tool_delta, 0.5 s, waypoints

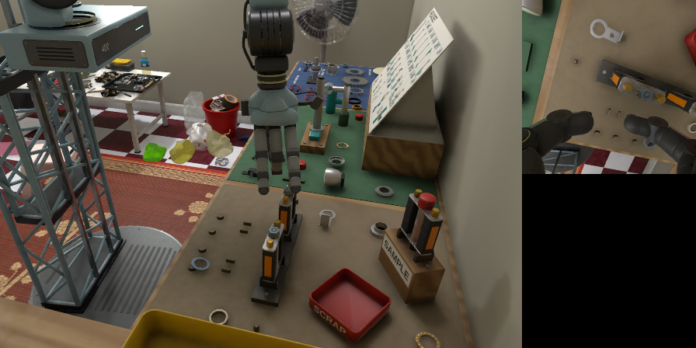R 33 450 735, 5 99 -12, 4 -12 -99, 35, tips 0 -30 158, 30 123 158, 0 28 160, -30 125 157. Base. Camera 1359, 0 54 84, 100 0 0

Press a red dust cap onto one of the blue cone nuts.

R547358515489506544501t500500500i500502498m500500500r500499500 B500500500
